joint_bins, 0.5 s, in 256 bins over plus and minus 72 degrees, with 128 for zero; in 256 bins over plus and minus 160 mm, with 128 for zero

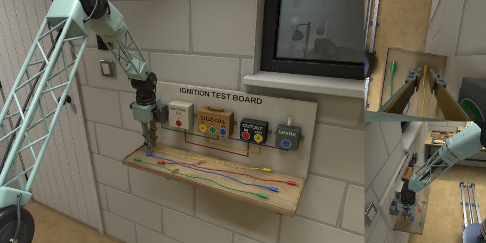R joints -9 39 102 7 31 -87, 845 156 40, 14 8 -99, 99 1 15, 23. Torso joints 83. Camera -186 -646 706, 79 47 -39, 50 -86 -3

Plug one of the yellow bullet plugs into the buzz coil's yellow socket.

128 130 128 130 126 125 34 128
